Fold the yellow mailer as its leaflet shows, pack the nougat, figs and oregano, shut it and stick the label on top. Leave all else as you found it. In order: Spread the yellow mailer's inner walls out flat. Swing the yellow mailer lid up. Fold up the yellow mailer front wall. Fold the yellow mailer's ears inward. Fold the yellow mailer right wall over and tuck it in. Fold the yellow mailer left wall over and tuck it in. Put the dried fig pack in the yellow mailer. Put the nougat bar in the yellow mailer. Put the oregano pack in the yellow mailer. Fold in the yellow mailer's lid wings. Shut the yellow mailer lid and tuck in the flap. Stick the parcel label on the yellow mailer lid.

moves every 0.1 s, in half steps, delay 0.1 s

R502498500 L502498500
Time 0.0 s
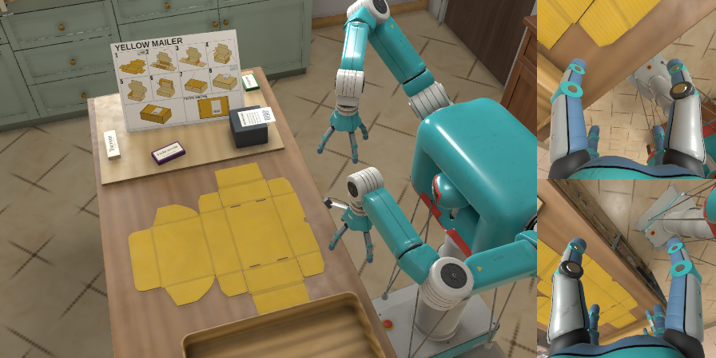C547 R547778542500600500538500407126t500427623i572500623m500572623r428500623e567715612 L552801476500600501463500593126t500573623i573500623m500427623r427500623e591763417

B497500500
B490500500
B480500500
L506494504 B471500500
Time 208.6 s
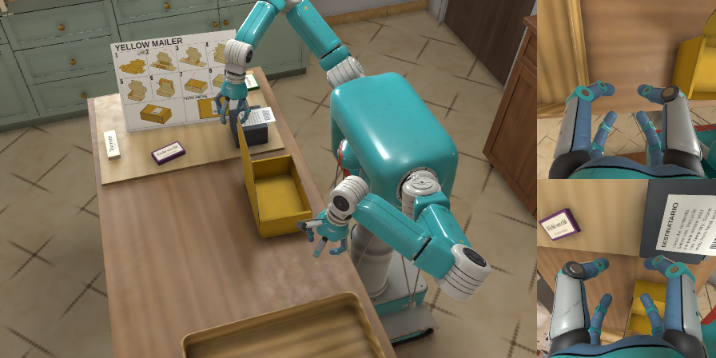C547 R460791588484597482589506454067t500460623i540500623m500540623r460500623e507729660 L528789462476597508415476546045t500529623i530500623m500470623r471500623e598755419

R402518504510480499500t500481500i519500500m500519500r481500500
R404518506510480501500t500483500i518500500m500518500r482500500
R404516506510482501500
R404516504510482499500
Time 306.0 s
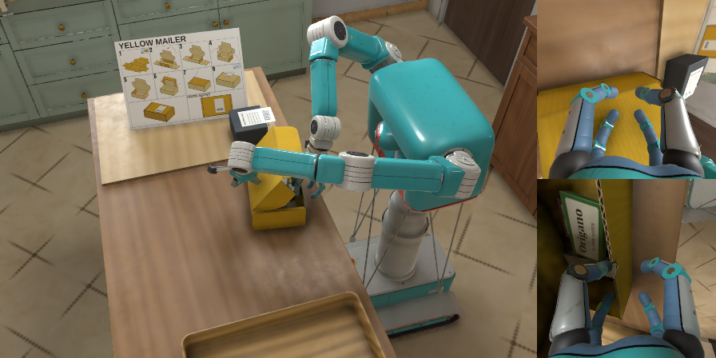C547 R521816531474593476578505437056t500466623i534500623m500535623r466500623e539731609 L476800535497585553422465552036t500525623i525500623m500475623r475500623e550758496

R504512498502500494500
R510526497503500486500
R510528497503500486500
R508522499501500492500
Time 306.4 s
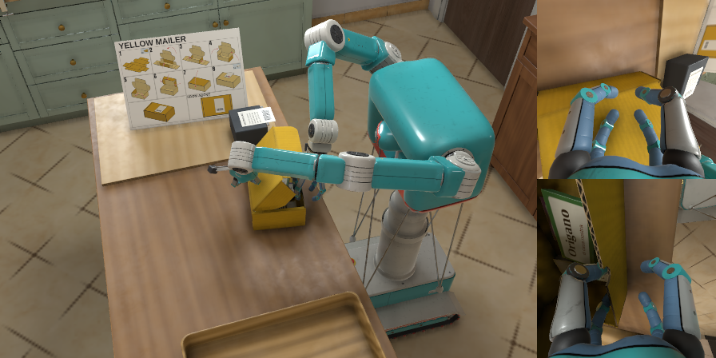C547 R522820531481596477578501437056t500466623i534500623m500535623r466500623e535736608 L476800535497585553422465552036t500525623i525500623m500475623r475500623e550758496

R506520500502498494500
R504518502502498494500
R502508502
hold
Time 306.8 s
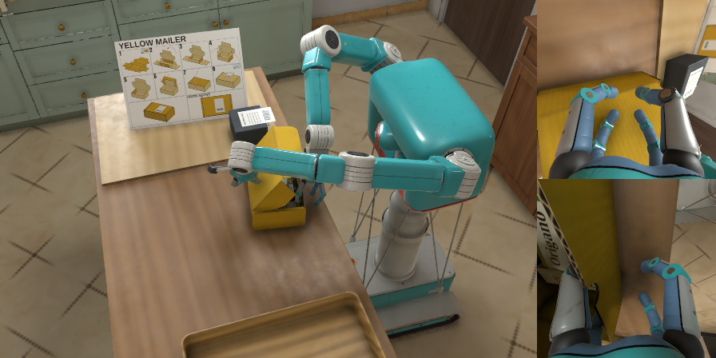C547 R523824531485596478579498438056t500466623i534500623m500535623r465500623e534739608 L476800535497585553422465552036t500525623i525500623m500475623r475500623e550758496

R498500500498502504500
R492502503499502508500
R488502505499500510500
R486502505499500510500
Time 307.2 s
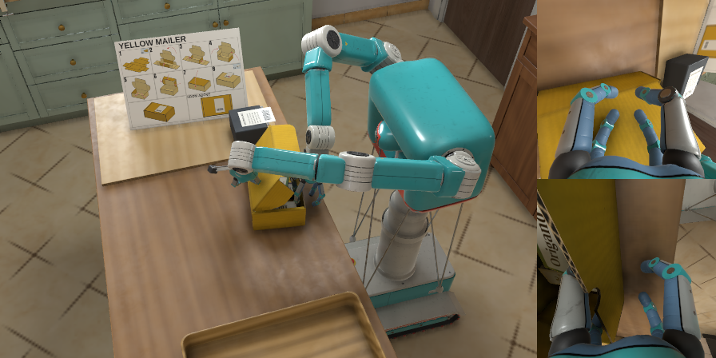C547 R521825531480595477578501438055t500467623i534500623m500535623r465500623e535738607 L476800535497585553422465552036t500525623i525500623m500476623r475500623e550758496

R488502503499502508500t500498500
R488502503499502508500
R492500503500500506500t500497500
R500496502 Lm500499501
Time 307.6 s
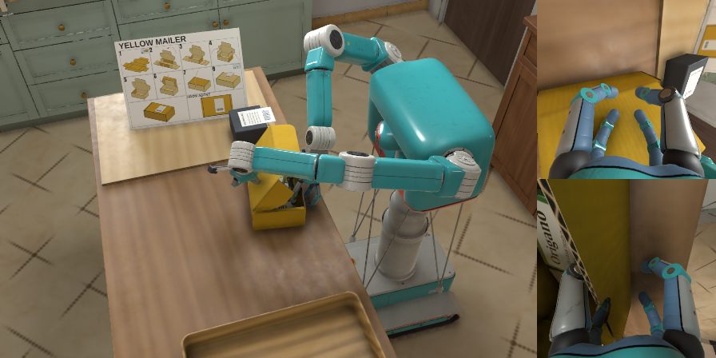C547 R518826532475594477578505437056t500466623i534500623m500535623r465500623e536737606 L476800535497585553422465552036t500525623i525500623m500476623r475500623e550758496

R506488500
R512476499t500498501
R514468497500500502500t500500501
R512464497498500504500t500501500
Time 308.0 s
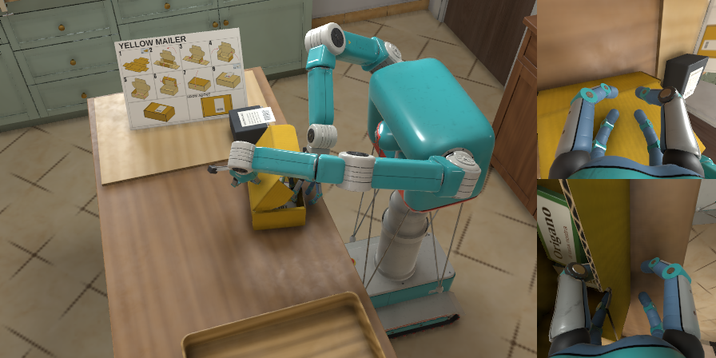C547 R520823532475594477578506437058t500464623i534500623m500535623r465500623e537735607 L476800535498585553422465552036t500525623i525500623m500475624r475500623e550758496

R508462499498502506500
R506460500499502508500 Lm500499500
R504474500
hold
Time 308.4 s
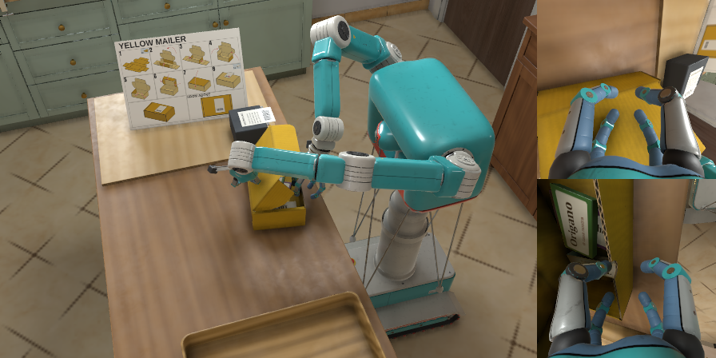C547 R521815531470592477577509436057t500465623i534500623m500535623r465500623e541730608 L476800535497585553422465552036t500525623i525500623m500476623r475500623e550758496

hold
hold
Lm500499499
R504498500
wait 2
Lm500499501
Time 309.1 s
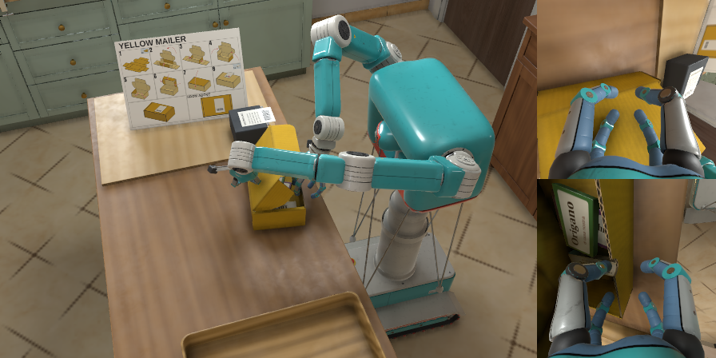C547 R521815531470592476577509436057t500465623i534500623m500535623r465500623e541730608 L476800535497585553422465552036t500525623i525500623m500476623r475500623e550758496

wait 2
Re488508503 Lm500499501
R502498500e469524512
Re455538517
Re453546519 Lm500499500
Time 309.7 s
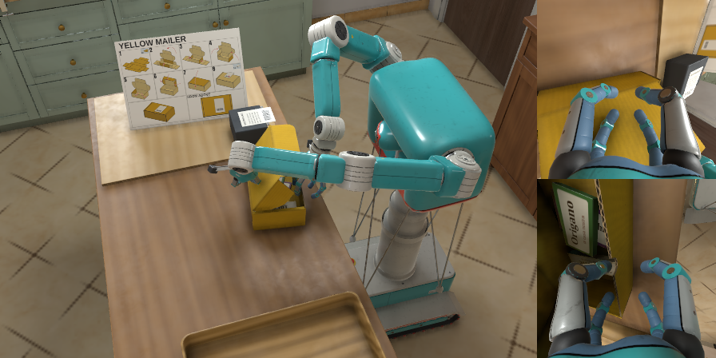C547 R521815531470592476577509437057t500465623i534500623m500535623r465500623e538732609 L476800535497585553422465552036t500525623i525500623m500475623r475500623e550758496

R500496500500500502500e455550517
Re457554515
R502494500498500506500t500495500i506500500m500505500r495500500e468546508 Lm500499500
R508482495496502524500t500491500i510500500m500510500r491500500e502504494
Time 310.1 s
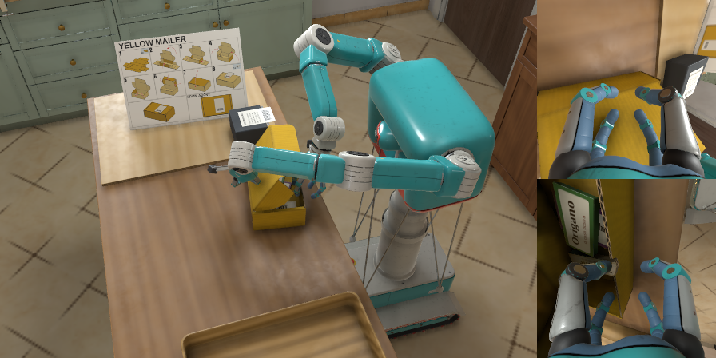C547 R521815531470592477577509437057t500465623i534500623m500535623r465500623e528743613 L476800535497585553422465552036t500525623i525500623m500475623r475500623e550757496

R515468491495504542500m500509500
R528456492493504551500
R536450500495504546500e526484472
R543436511496504528500e504500494
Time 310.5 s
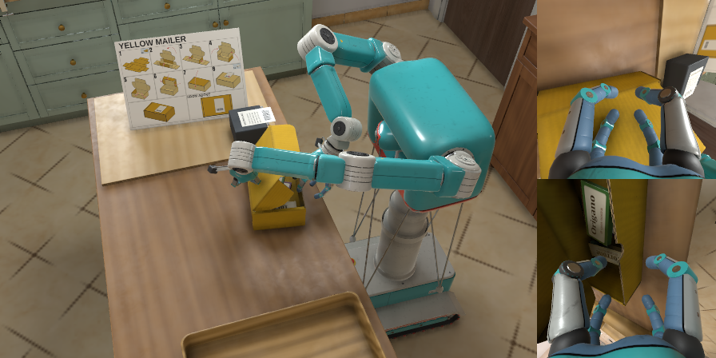C547 R525807530442577474569530434074t500456623i543500623m500544623r457500623e534739608 L476800535497585553422465552036t500525623i525500623m500476623r475500623e550758496

R543424517498502506500
R534414522503498484500
R520414525506496468500
R494420526505496456500e484484557
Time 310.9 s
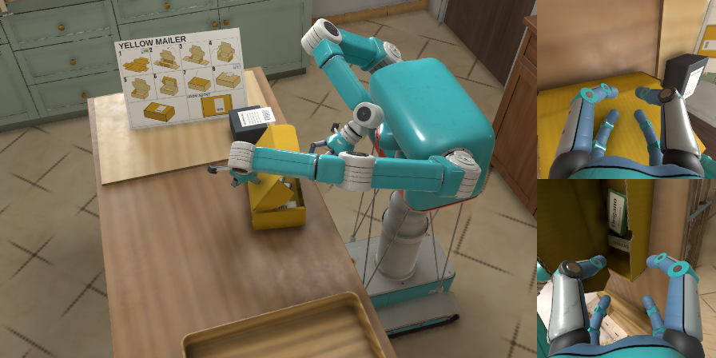C547 R532793533440576474568531433075t500456623i544500623m500544623r456500623e534735612 L476800535497585553422465552036t500525623i525500623m500476623r475500623e550758496

R472426524505496450500
R447432524503494450500
R425444525501492450500
R417464524501494454500
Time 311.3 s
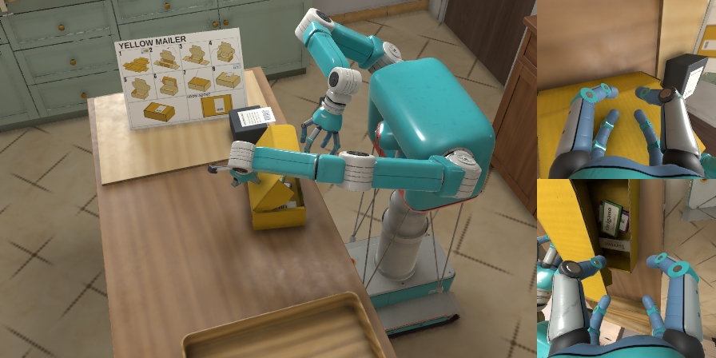C547 R524776539477594475578503437075t500456623i544500623m500544623r456500623e527737625 L476800535497585553422465552036t500525623i525500623m500475623r475500623e550758496

R417482520503494458500
R421496515505494462500 L502496500
R425502513504494466500
R453512509502496474500
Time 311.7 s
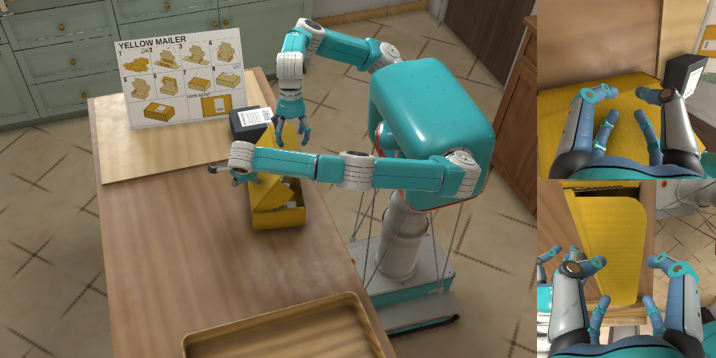C547 R507773543509597477578479441075t500456623i544500623m500544623r456500623e524745619 L476800535497585553422465552036t500525623i525500623m500475623r475500623e549758496

R482520503501500484500
R494522500501500490500
R496522500501500492500 L500498502
R500518500504500500500 L491504513500500504500m500501500
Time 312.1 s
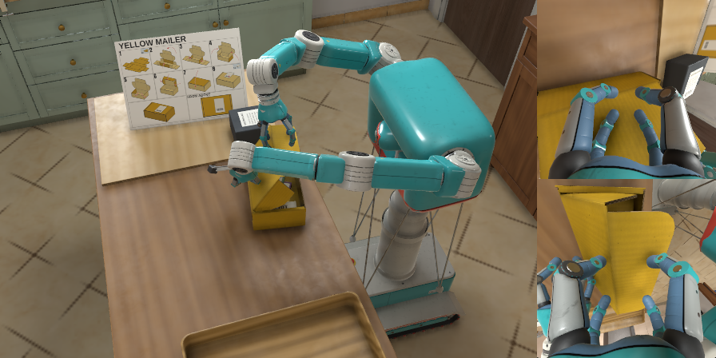C547 R502777544522595478575469442075t500456623i544500623m500544623r456500623e523750616 L476800535497585553422465552037t500525623i525500623m500475623r475500623e549758497

R504512500507502508500 L478510524499498508500
R508508499507502514500 L474514530499498510500
R508510499507500516500 L476518532499498510500
R506510498509500517500 L482522531499496512500
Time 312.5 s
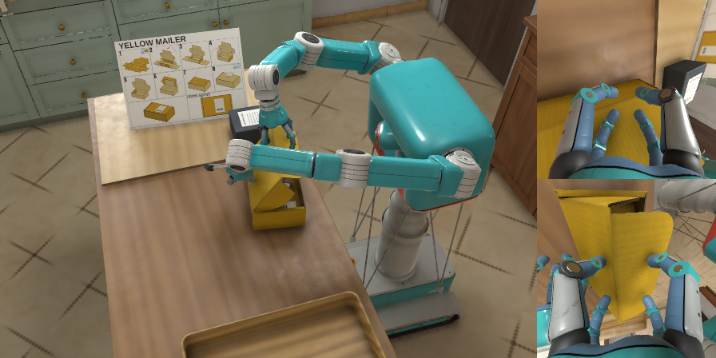C547 R503780544518597482576475440075t500456623i545500623m500544623r456500623e523750617 L472802539493585552423462552036t500525623i525500623m500476623r475500623e548761502

R508512497511502519500 L488524531499496512500m500499500
R510512497511502519500 L493518520501498508500
R508512497509500519500 L495512514500500504500
R506514498507500522500i498500501
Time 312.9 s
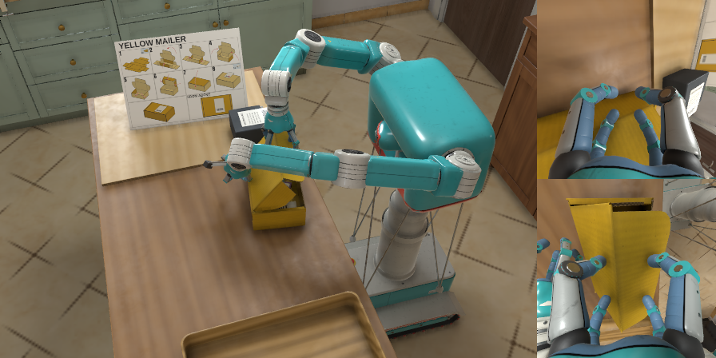C547 R504784543502600491578493438075t500456623i545500623m500544623r456500623e524747616 L468808545485584552425456550036t500525623i525500623m500475623r475500623e547763503

R506514498507500522500
R508516499505502522500
R508520499503502522500 L502498502
R506520500501500522500i497500500
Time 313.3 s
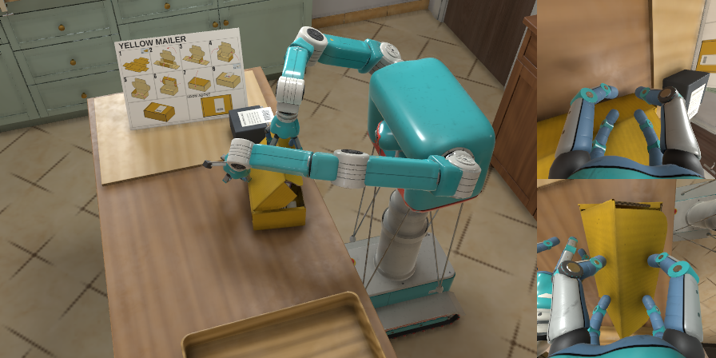C547 R505788543486599496577509437075t500456623i545500624m500544623r456500623e525745617 L468808546485584552426456551037t500525623i525500623m500475623r475500623e547763503

R506520500501500522500
R504520502501500520500
R504518502499500516500m500499500
R504518502499500514500
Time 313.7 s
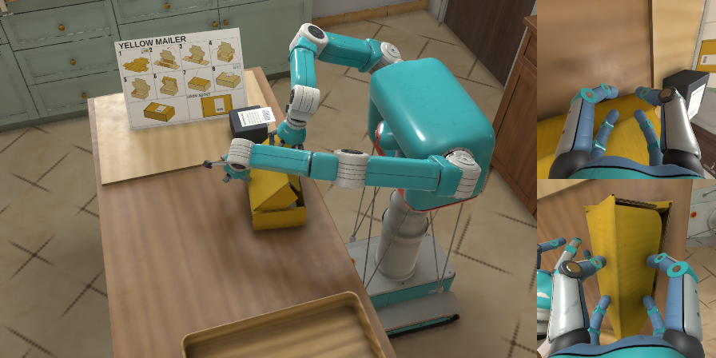C547 R506792543471596497575521438076t500456623i544500623m500545623r456500623e525744618 L468809546485584552426456551037t500525623i525500623m500475623r475500623e547763503

R504518500499500512500
R502516500499500510500m500498500
R502516500499500510500i498500499
R500512502498500506500
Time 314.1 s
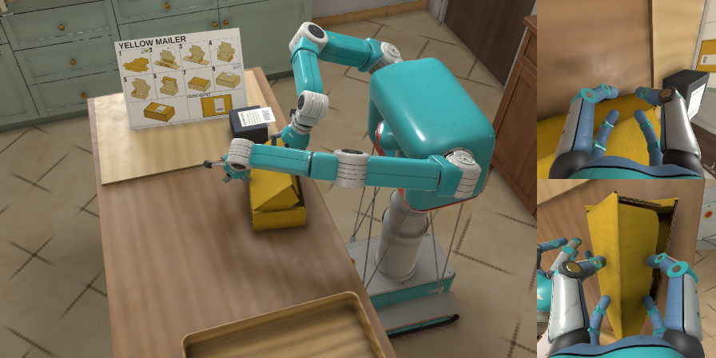C547 R506796543463593496573527437076t500456623i544500623m500545623r456500623e525743619 L468809546485584552426456551037t500525623i525500623m500475623r475500623e547763503

R500504500
Ri499500500
R500500500
R500502500500500502500
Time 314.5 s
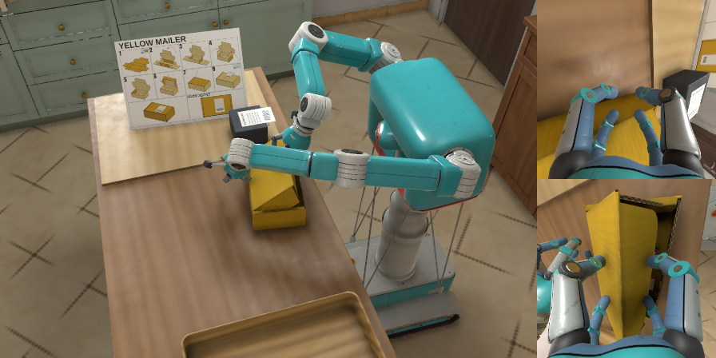C547 R506797543461592495573528437076t500456623i544500623m500545623r456500623e525744619 L468809546485584552426456551037t500525623i525500623m500475623r475500623e547763503

R504510502499500510500
R510518501499500518500m500498500
R510522501499500522500
R508522501497500520500
